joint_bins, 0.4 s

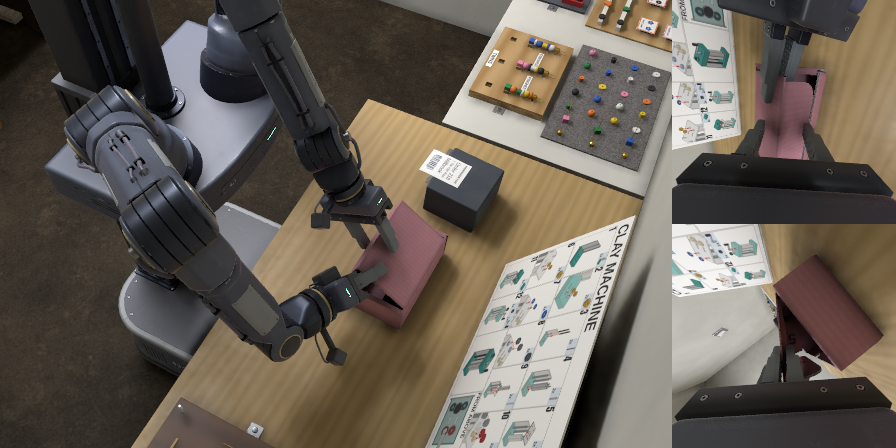R joints 23 57 -3 103 79 62 -45, 494 -124 880, 36 90 -24, -55 0 -84, 6. L joints -66 64 -35 103 -15 12 -32, 472 -73 885, 49 -2 -87, -87 3 -49, 54. Torso joints 542. Base. Camera 704 -685 1896, -26 50 -83, 89 46 0

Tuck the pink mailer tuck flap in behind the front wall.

137 136 133 129 132 132 92 0 134 132 130 122 127 128 126 125 128 128 128 128
